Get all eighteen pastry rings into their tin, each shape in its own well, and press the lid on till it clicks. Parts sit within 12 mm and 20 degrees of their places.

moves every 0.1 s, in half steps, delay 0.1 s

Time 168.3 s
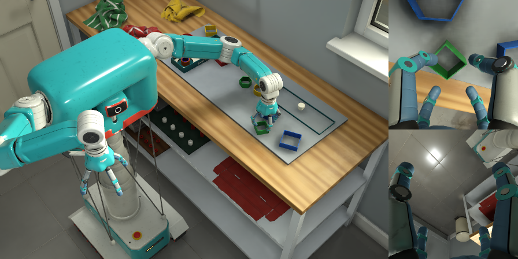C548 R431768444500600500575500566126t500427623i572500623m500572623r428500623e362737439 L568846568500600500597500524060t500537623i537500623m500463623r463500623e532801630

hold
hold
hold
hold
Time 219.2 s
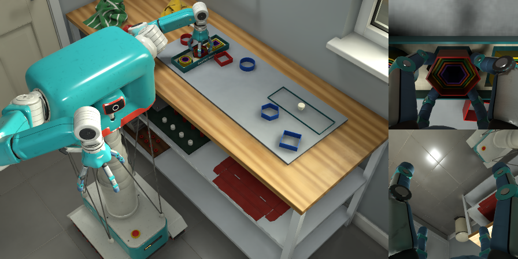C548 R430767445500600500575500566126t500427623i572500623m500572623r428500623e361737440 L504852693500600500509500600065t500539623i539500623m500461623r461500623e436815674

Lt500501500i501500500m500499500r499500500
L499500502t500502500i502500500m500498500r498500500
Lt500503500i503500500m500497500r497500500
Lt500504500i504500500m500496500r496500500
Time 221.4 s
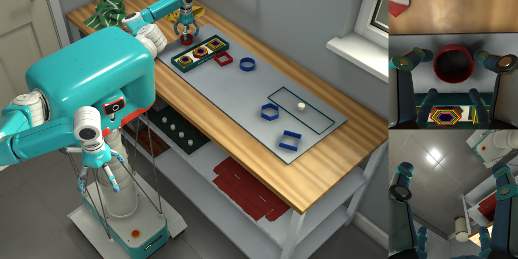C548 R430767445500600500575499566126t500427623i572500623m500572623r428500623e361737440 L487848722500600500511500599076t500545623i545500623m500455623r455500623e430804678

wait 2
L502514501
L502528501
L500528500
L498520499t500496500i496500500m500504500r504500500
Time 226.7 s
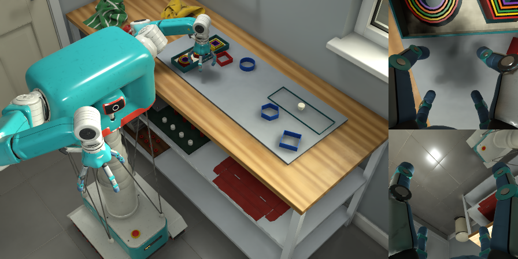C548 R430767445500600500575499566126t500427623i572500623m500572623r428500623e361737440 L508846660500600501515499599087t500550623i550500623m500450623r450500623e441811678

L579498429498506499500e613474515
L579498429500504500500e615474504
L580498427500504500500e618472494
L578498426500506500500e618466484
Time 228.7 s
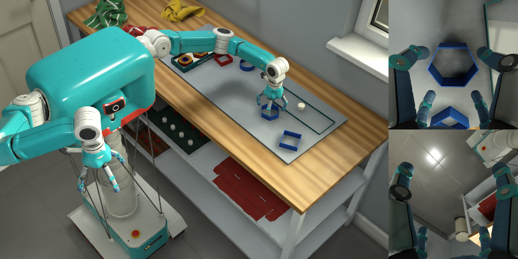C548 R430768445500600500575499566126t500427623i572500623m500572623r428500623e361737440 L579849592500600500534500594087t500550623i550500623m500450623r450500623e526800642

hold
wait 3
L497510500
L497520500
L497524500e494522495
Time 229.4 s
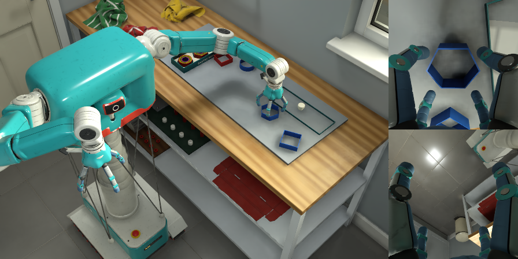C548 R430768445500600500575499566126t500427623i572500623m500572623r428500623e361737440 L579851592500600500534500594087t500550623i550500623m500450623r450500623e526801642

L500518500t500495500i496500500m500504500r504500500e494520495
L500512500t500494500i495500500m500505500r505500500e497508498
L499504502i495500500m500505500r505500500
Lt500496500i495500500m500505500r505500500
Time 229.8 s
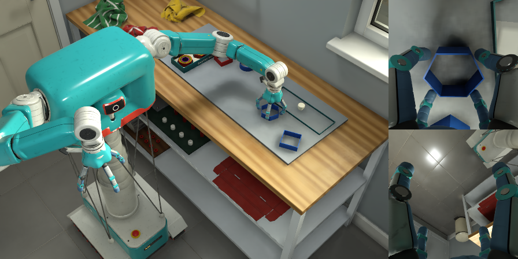C548 R430767445500600500575500566126t500427623i572500623m500572623r428500623e361737440 L579855592500600500534500594078t500545623i546500623m500454623r454500623e525803641

Li495500500m500505500r505500500
Lt500493499i490500499m500510499r510500499
Lt500490499i486500498m500515498r515500498
L500494500
L500474500t500492499i489500499m500512499r512500499
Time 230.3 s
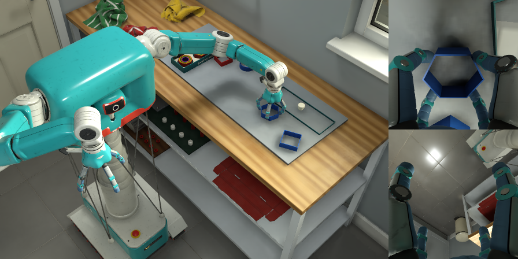C548 R430768445500600500575500566126t500427623i572500623m500572623r428500623e361737440 L579854592500600500534500594072t500542623i543500623m500457623r457500623e525803641

L498454503t500495499i492500499m500509499r509500499
L486446519500498500500t500496499i494500499m500506499r506500499
L472450539t500497500i496500500m500505500r504500500
L454466563500496500500t500498500i497500500m500504500
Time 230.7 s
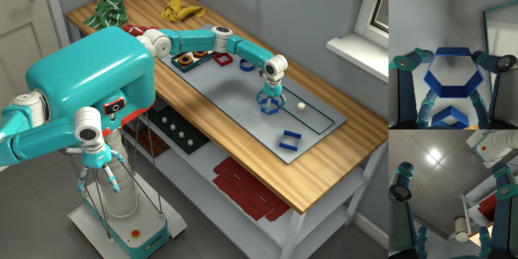C548 R430768445500600500575500566126t500427623i572500623m500572623r428500623e361737440 L576845596500600500533500594073t500543623i543500623m500456623r456500623e524798647

L441480581500494500500t500497500i496500500e445480586
L436490589499494502500t500495499i494500499m500507499r507500499e436486585
L434496591499494502500t500494499i492500499m500509499r509500499e428494579
L434498591502494501500e424500571
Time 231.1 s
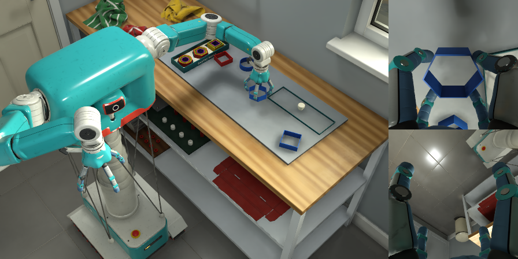C548 R430767445500600500575500566126t500427623i572500623m500572623r428500623e361737440 L563842614500600499529500596073t500543623i543500623m500456623r456500623e510794665

L434498591502494501500r508500499e416510565
L437498590500494500500t500496499i494500499m500507499r507500499e413508558
L437498590500494500500r506500499e408508552
L436498589502494501500t500497500i495500500m500506500
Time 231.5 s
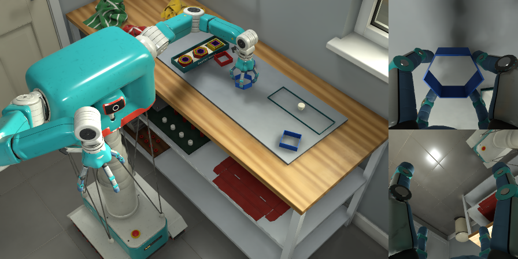C548 R430767445500600500575500566126t500427623i572500623m500572623r428500623e361737440 L548842633500600500525500597073t500543623i543500623m500457623r456500623e491796677

L436498589502494501500r505500500
L436498589500494500500r506500500
L436498589500494500500t500495499i493500499m500507499r507500499
L437498588500494500500m500508499r508500499
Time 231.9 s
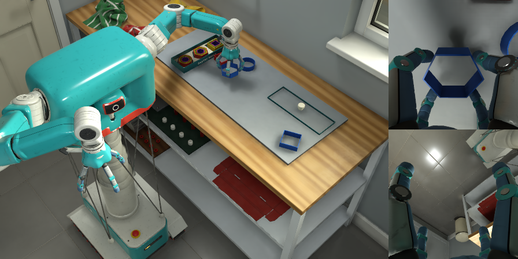C548 R430767445500600500575500566126t500427623i572500623m500572623r428500623e361737440 L534842653500600500520500598073t500543623i543500623m500456623r456500623e469796685

L438496589502494501500
L438496589502494501500t500495500r507500499e409506503
L436498589500494500500t500496500i494500499m500507499e414520492
L436500589500494500500m500506499r506500499e417514489
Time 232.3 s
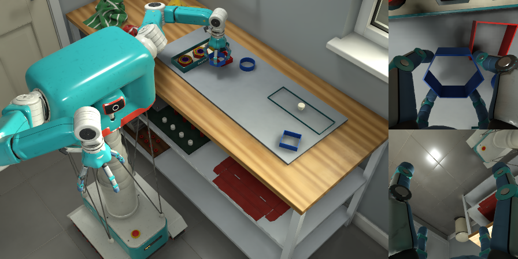C548 R430768445500600500575500566126t500427623i572500623m500572623r428500623e361737440 L520842672500600500516500599073t500543623i543500623m500457623r456500623e449797685

L438498589500494500500i495500500e430518484
L441500581500494500500e438516483
L450504570500494500500e452504488
L464508553502494501500
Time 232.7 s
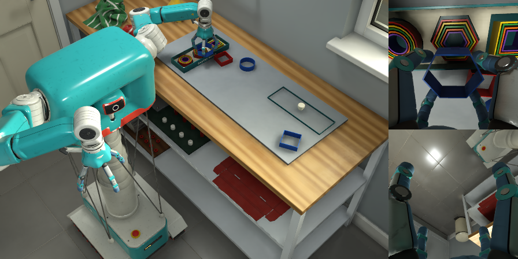C548 R430767445500600500575500566126t500427623i572500623m500572623r428500623e361737440 L508842687500600500512500599073t500543623i543500623m500456623r456500623e438800682

L477510532
L489508515502498501500
hold
hold
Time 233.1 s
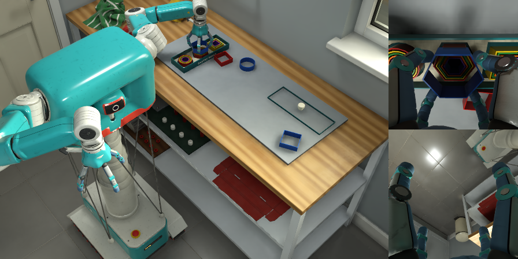C548 R430767445500600500575499566126t500427623i572500623m500572623r428500623e361737440 L504845693500600501509500600073t500543623i543500623m500456623r456500623e433799681

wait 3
L501498498
hold
L501498498
hold
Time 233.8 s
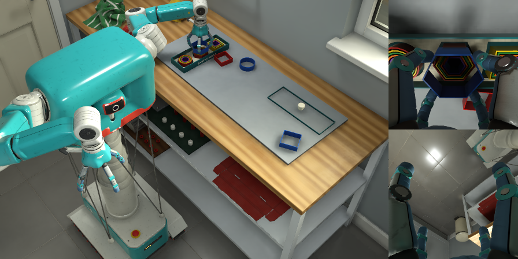C548 R430767445500600500575499566126t500427623i572500623m500572623r428500623e361737440 L504845693500600501509499600073t500543623i543500623m500456623r456500623e433799681

hold
L502502501
L502506501
L502510501499500502500
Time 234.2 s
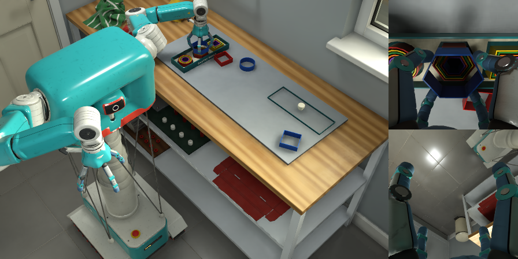C548 R430767445500600500575499566126t500427623i572500623m500572623r428500623e361737440 L504845693500600501509500600073t500543623i543500623m500456623r456500623e433800681

L499514502i494501499r506501500
L499522502
L500528500
L500526500e498526489
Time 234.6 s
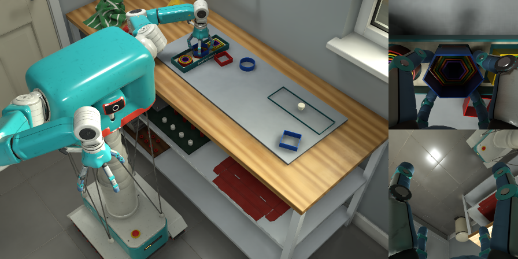C548 R430767445500600500575499566126t500427623i572500623m500572623r428500623e361737440 L504850693499600500509500600073t500543623i543500623m500456623r456500623e434802680

L500522500t500497500i496501500m500505500r505501500e499530487
L500514500t500499500i499500500m500502500r502500500
L499506502t500501500i501500500m500499500r499500500
Lt500502500i502500500m500498500r498500500
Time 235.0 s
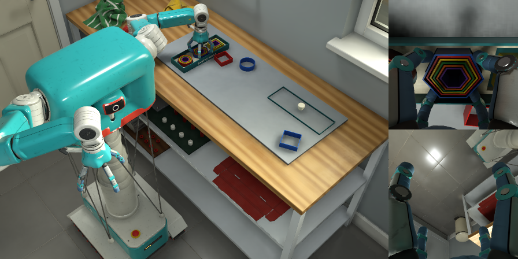C548 R430767445500600500575500566126t500427623i572500623m500572623r428500623e361737440 L504854693499600500509500600075t500544623i544500623m500456623r456500623e434806679

Lt500503500i503500500m500497500r496500500
L500498500t500504500i504500500m500496500r496500500
Lt500504500i504500500
L500496500
L500482500
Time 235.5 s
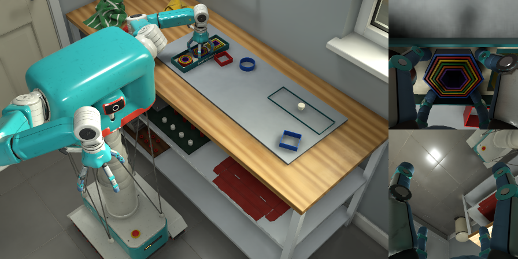C548 R430767445500600500575499566126t500427623i572500623m500572623r428500623e361737440 L504854693499600500509500600083t500548623i548500623m500452623r452500623e434806679

L500468500
L500462500
L500466500
L500478500
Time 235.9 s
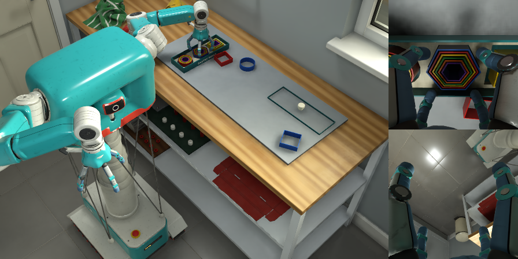C548 R430767445500600500575499566126t500427623i572500623m500572623r428500623e361737440 L504849693499600500509500600084t500549623i549500623m500451623r451500623e434803680

hold
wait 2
Lt500501500i503500500m500498500r497500500
Lt500507502i511500500m500493502r489500500
Lt500513502i531500496m500484502r469500496
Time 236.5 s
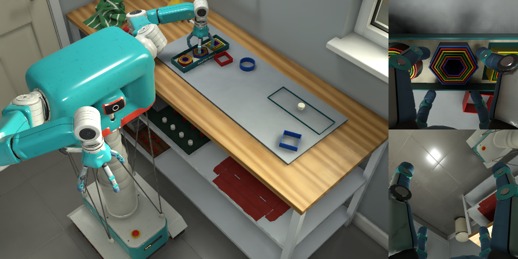C548 R430767445500600500575499566126t500427623i572500623m500572623r428500623e361737440 L504846693499600500509500600088t500551624i552500623m500449624r448500623e434802680

Lt500520500i536500491m500480500r464500492
Lt500515499i532500488m500483498r468500488
Lt500511498i520500489r481500489
Li511500492m500496499r489500492
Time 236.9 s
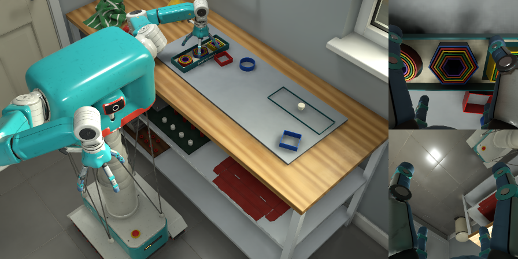C548 R430767445500600500575499566126t500427623i572500623m500572623r428500623e361737440 L504846693499600500509500600126t500571624i590500613m500429623r411500614e434802680

Li506500495r493500494
hold
L502496501500506500500t500490500m500509500r498500498
L506496499500516500500t500487500m500512500
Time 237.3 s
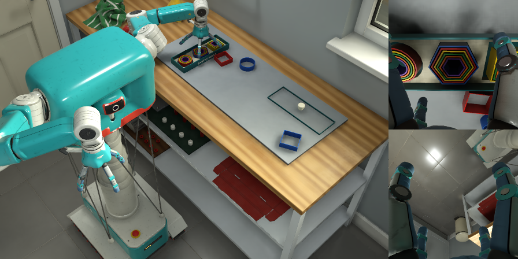C548 R430767445500600500575499566126t500427623i572500623m500572623r428500623e361737440 L505846693499600500511500599126t500571623i596500609m500429624r404500609e434802681

L511496495498524499500t500488500m500511500
L517496493498528499500t500492499m500510499
L524496490500528500500t500494500m500511500
L531496488500528500500t500495500m500511500
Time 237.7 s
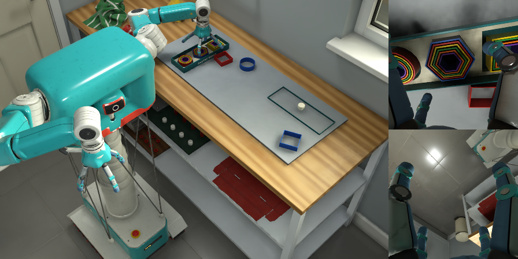C548 R430767445500600500575499566126t500427623i572500623m500572623r428500623e361737440 L508846692499600500530501595099t500557623i596500609m500444623r404500608e437800682

L535496486500528500500t500494500m500511500
L541498485500528500500t500493500m500505500
L544498483500528500500t500493500m500505500
L547498482501528498500t500501500m500502500
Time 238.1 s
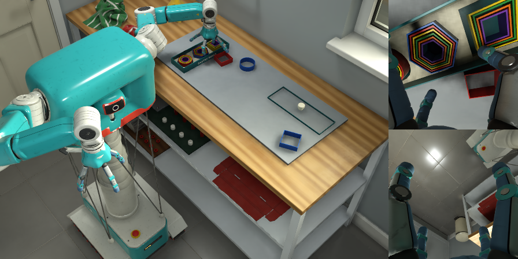C548 R430767445500600500575499566126t500427623i572500623m500572623r428500623e361737440 L517846688499600500550501587083t500549623i596500609m500453623r404500608e446799684

L546498481500528497500t500501500i499500501m500508499r502500502
L543500482498528499500t500501500i501500500m500501500r499500500
L538500485500528500500t500496500
L534502487500528500500t500495500
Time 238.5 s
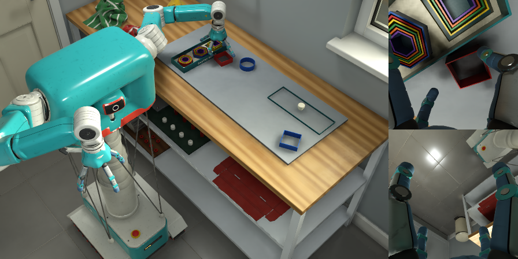C548 R430767445500600500575499566126t500427623i572500623m500572623r428500623e361737440 L526846685500600500565500576080t500550623i597500608m500457623r403500608e452799685

L527504490500526500500t500499500m500501500e528504498
L523506492500526500500t500496500i499500500m500507499r501500501e522508496
L516506495500526500500t500498500i502500498m500499500r499500499e516500499
L510506497500524500500e507498500
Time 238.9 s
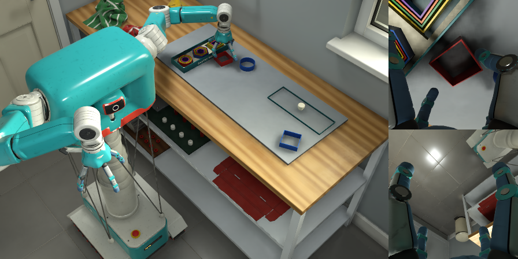C548 R430767445500600500575499566126t500427623i572500623m500572623r428500623e361737440 L532847683499600500580500560073t500545623i594500611m500459623r405500610e460799685

L503504500500518500500i502500498
L500502500i503500497m500498500
L498500499500502500500
hold
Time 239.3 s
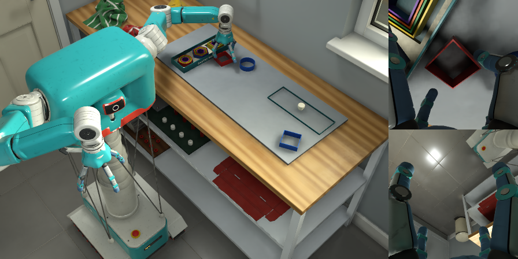C548 R430767445500600500575500566126t500427623i572500623m500572623r428500623e361737440 L532848683499600500585500553076t500545623i594500611m500455623r405500610e460799685

L499498502
L499504502
L499518502
L499526502
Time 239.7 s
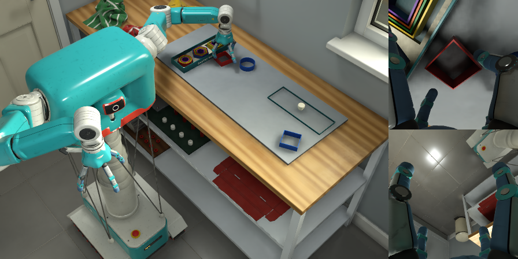C548 R430767445500600500575499566126t500427623i572500623m500572623r428500623e361737440 L532850683499600500585501553076t500545623i594500611m500455623r405500610e460799685

L500524503500502497500
L500518500t500495500i502500498m500505500
L500508500500500500500
L500502500t500495500m500505500
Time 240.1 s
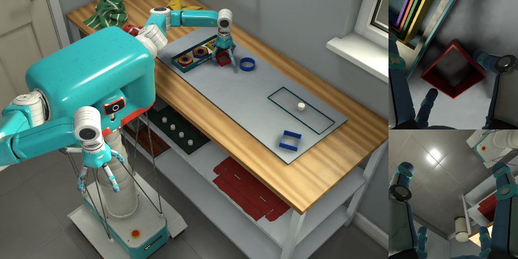C548 R430767445500600500575499566126t500427623i572500623m500572623r428500623e361737440 L532854683500600500585500552070t500542623i594500611m500458623r405500610e460801684

Lt500495500m500505500
Lt500496499m500505499r499500499
Lt500493498i499500500m500511498r501500501
Lt500490498i497500503m500515497r504500503
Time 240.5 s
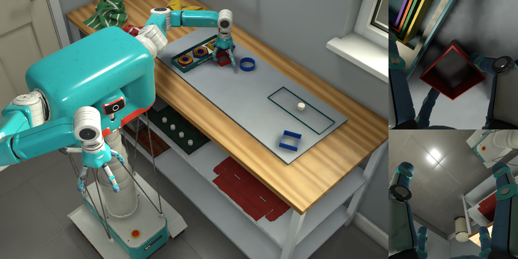C548 R430767445500600500575499566126t500427623i572500623m500572623r428500623e361737440 L532855683500600500585500552063t500538623i594500611m500462623r405500610e460801684

L500486500i494500504r506500505
L500464500t500490498i494500505m500514497r506500505
L497450510i495500504m500513497r505500504
L491446526500498500500t500492499i494500504m500512498r505500503
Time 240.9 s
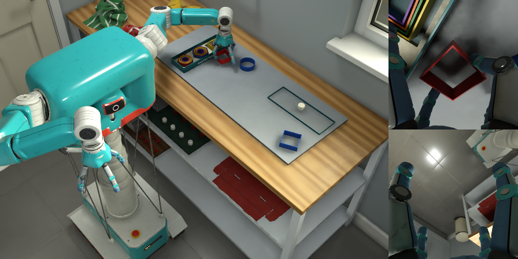C548 R430767445500600500575500566126t500427623i572500623m500572623r428500623e361737440 L532849684500600500585500552061t500537623i588500615m500463623r411500615e460798685

L483456552500494500500i496500503m500511498
L474472577500490500500t500493499m500510498r502500501
L471488588498488499500i498500501m500509498r504500502e478504499
L472498583500486500500t500494499i501500499m500508499r505500503e489520495
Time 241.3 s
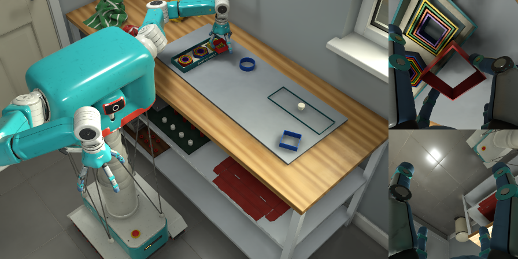C548 R430767445500600500575499566126t500427623i572500623m500572623r428500623e361737440 L527842698500600500582500558062t500537623i584500618m500462623r416500617e456795686

L478504565500488500500t500495499i502500498m500507499r504500502e494516495
L486508544500488500500i501500499
L492508524i499500500r500500499
L497504510503496500500i497500501r498500499
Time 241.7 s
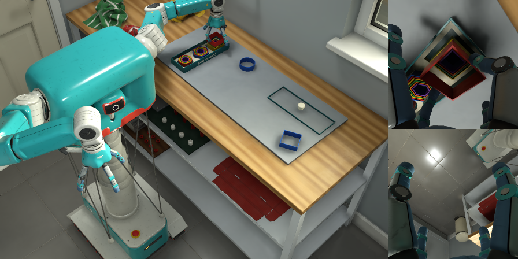C548 R430767445500600500575499566126t500427623i572500623m500572623r428500623e361737440 L523844708500600499577500564062t500537623i584500617m500462623r420500619e455797685

Li498500501
hold
hold
L500502497498500499500
L500506497495500496500
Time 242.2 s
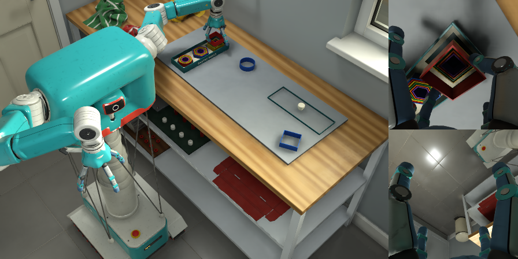C548 R430767445500600500575500566126t500427623i572500623m500572623r428500623e361737440 L523844708500600500576499565062t500537623i583500618m500462623r418500618e454797685

L500510497
L498514499
L499520502
L499522502t500496499m500505499
